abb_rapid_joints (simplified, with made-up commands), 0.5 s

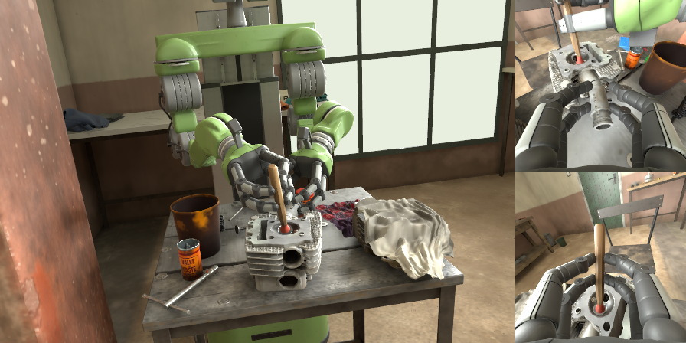R joints -13 -13 96 31 24 -46 105, 724 -13 167, 90 34 -27, 29 -93 -23, 7, tips 18 -12 146, 18 11 146, -18 11 145, -18 -12 145. L joints -3 -30 87 65 60 -86 82, 594 32 97, 64 -58 -50, -67 -74 0, 22, tips 19 19 147, 18 -19 147, -18 -20 146, -18 20 147. Torso joints 411. Base. Camera 1329 -97 398, -95 9 -29, 12 99 -9
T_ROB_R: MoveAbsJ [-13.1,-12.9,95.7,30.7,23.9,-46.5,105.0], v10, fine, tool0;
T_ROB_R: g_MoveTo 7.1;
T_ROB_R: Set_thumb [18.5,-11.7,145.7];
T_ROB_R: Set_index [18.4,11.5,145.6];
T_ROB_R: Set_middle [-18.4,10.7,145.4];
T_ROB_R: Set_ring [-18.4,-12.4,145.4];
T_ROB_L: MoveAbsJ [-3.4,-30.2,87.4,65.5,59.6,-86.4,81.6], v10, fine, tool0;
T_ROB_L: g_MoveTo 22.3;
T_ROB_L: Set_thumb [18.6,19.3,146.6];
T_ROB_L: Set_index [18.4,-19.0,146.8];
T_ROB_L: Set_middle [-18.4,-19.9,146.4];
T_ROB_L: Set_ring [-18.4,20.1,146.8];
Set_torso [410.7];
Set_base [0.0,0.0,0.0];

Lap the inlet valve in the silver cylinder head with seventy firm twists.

T_ROB_R: MoveAbsJ [-10.1,-12.2,94.0,31.3,36.7,-47.6,94.7], v30, fine, tool0;
T_ROB_R: g_MoveTo 0.0;
T_ROB_R: Set_thumb [18.1,12.5,132.6];
T_ROB_R: Set_index [17.4,-23.4,123.6];
T_ROB_R: Set_middle [-18.4,-23.0,123.9];
T_ROB_R: Set_ring [-17.4,24.8,121.4];
T_ROB_L: MoveAbsJ [-3.4,-29.9,87.3,65.3,60.1,-86.5,81.2], v10, fine, tool0;
T_ROB_L: g_MoveTo 22.4;
T_ROB_L: Set_thumb [18.6,19.5,146.6];
T_ROB_L: Set_index [18.4,-19.4,146.8];
T_ROB_L: Set_middle [-18.4,14.1,130.5];
T_ROB_L: Set_ring [-18.4,-16.0,127.6];
